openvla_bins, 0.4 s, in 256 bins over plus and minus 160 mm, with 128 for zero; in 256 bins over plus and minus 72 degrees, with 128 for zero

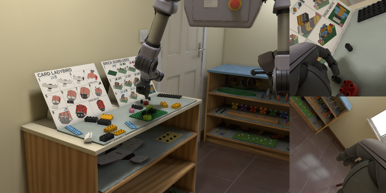R 679 -14 1636, 29 94 16, 56 -30 77, 96, tips 15 -12 123, 26 105 124, 5 106 125, -16 106 122, -40 102 103. L 4 12 1975, -2 97 25, 23 25 -94, 19, tips 15 -23 109, 23 -70 109, 5 -44 74, -11 -40 66, -27 -38 60. Base. Camera 1361, 1 -97 -25

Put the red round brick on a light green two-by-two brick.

128 128 128 128 128 128 255 128 128 128 128 128 128 128 128 128 128 128 128 128 128 128 128 142 133 128 128 128 42 128 125 128 128 130 129 128 128 128 128 128 128 128 128 128 128 128 128
